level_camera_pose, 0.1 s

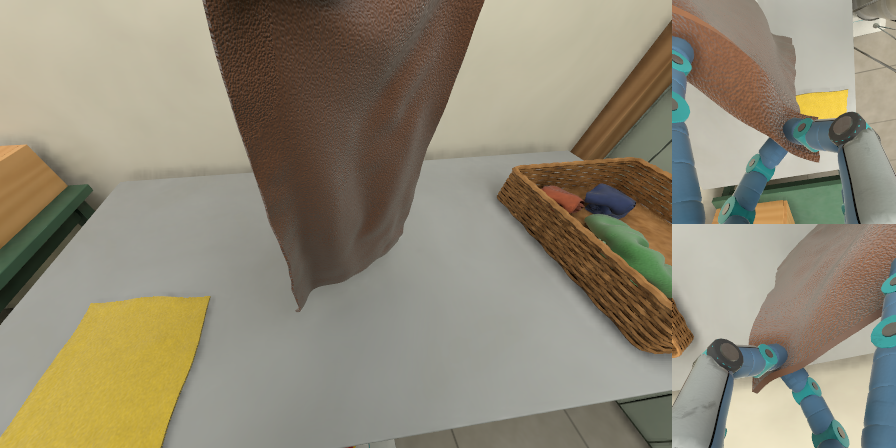R 129 -41 348, 0 100 0, -62 0 78, 0, tips 0 -6 120, 84 0 118, 0 4 118, -75 0 122. L -57 -18 202, -1 100 1, 64 1 -77, 0, tips 0 9 120, 76 0 122, 0 -5 118, -76 0 122. Base. Head -7 46. Camera 491, 0 72 70, 100 0 0
R532490337500600500438500578000t500500500i500500500m500500500r500500500 L486495301499600501564501423000t500500500i500500500m500500500r500500500 B500500500 E500500

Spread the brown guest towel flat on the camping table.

Rt500517487i501500500m500478482 Lt500484488m500523481
